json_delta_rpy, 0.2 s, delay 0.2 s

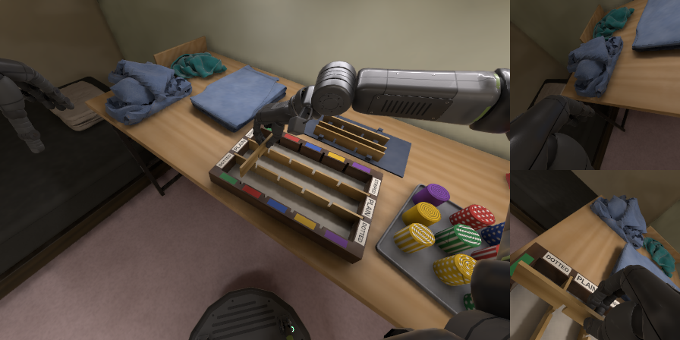R 517 -129 103, 6 4 -100, 69 72 7, 1, tips 15 40 124, 23 56 125, 7 55 125, -10 43 55, -22 42 51. L 497 285 236, 0 0 -100, -100 0 0, 96, tips 15 12 123, 21 -106 124, 4 -106 125, -13 -107 122, -28 -104 102. Base. Head -11 43. Camera 154 -15 468, 59 -14 -79, -19 -98 3

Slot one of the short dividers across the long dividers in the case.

{"right": {"position": {"x": 0.4, "y": 0.1, "z": -0.4}, "grip": 0.00}, "left": {"position": {"x": -0.2, "y": -0.4, "z": 0.2}}}
